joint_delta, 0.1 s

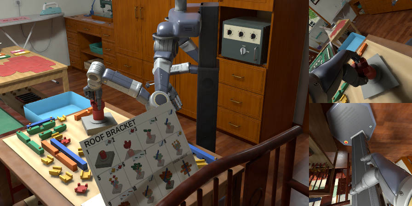R joints -3 -34 9 112 39 -115 77, 85 -82 763, -42 90 -13, -31 -27 -91, 96, tips 15 -12 123, 21 106 124, 4 106 125, -13 107 122, -28 104 102. L joints 83 52 -60 96 85 -98 -56, 401 353 929, 2 -2 -100, -52 85 -3, 53, tips 16 -12 125, 24 -80 125, 7 -80 125, -10 -43 55, -22 -42 50. Torso joints 558. Base. Camera -141 1844 1606, 16 -90 -40, -99 -16 -3

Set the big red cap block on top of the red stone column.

Rt500500500 L500500500500500500500494t500501500i500501500m500501500r500500500l500500500 B500500500
